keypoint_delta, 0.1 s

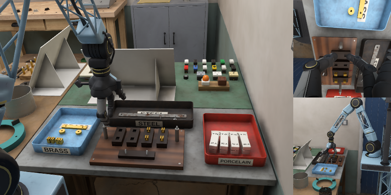R -180 584 890, -1 100 0, 17 0 99, 26, tips 0 -26 176, 30 125 157, 0 24 178, -30 124 157. Camera 686, -3 50 87, 100 6 0

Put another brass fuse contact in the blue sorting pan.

R571501499502500496502500505t500500500i500499500m500501500r500501500
